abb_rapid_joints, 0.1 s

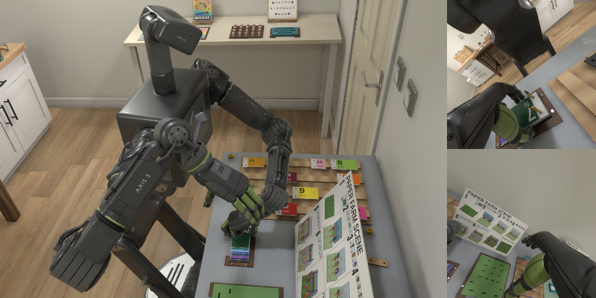R joints 120 86 -70 137 100 -100 51, 302 -309 419, 0 0 -100, 100 0 0, 96, tips 15 -12 123, 21 106 124, 4 106 125, -13 107 122, -28 104 102. L joints 53 4 -87 88 90 -88 -88, 238 -69 27, -1 1 -100, 99 17 -1, 61, tips 16 -8 124, 24 -85 125, 7 -84 125, -10 -41 60, -22 -40 55. Torso joints 473. Base. Camera 506 -874 1069, -27 73 -63, 95 30 -7
T_ROB_R: MoveAbsJ [120.0,86.0,-69.6,136.9,99.6,-99.6,51.5], vmax, fine, tool0;
T_ROB_R: g_MoveTo 96.0;
T_ROB_R: Set_thumb [15.0,-12.0,123.1];
T_ROB_R: Set_index [21.1,105.6,124.2];
T_ROB_R: Set_middle [4.0,106.3,125.3];
T_ROB_R: Set_ring [-12.5,106.7,121.6];
T_ROB_R: Set_little [-28.1,104.4,102.2];
T_ROB_L: MoveAbsJ [52.7,4.2,-86.7,87.9,90.5,-87.8,-88.1], vmax, fine, tool0;
T_ROB_L: g_MoveTo 61.3;
T_ROB_L: Set_thumb [15.8,-8.4,124.2];
T_ROB_L: Set_index [23.8,-85.0,124.9];
T_ROB_L: Set_middle [6.5,-84.2,124.9];
T_ROB_L: Set_ring [-10.3,-40.9,60.5];
T_ROB_L: Set_little [-21.8,-40.3,54.9];
Set_torso [473.3];
Set_base [0.0,0.0,0.0];

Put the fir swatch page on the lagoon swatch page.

T_ROB_R: MoveAbsJ [120.0,86.0,-69.5,136.9,99.6,-99.6,51.5], vmax, fine, tool0;
T_ROB_L: MoveAbsJ [53.1,4.3,-86.4,88.8,90.8,-88.2,-87.4], vmax, fine, tool0;
T_ROB_L: g_MoveTo 66.7;
T_ROB_L: Set_thumb [14.8,-6.4,124.2];
T_ROB_L: Set_index [23.8,-87.7,124.9];
T_ROB_L: Set_middle [6.5,-87.2,124.9];
T_ROB_L: Set_ring [-10.3,-40.9,62.1];
T_ROB_L: Set_little [-20.7,-39.3,58.9];
Set_base [0.0,0.1,0.0];
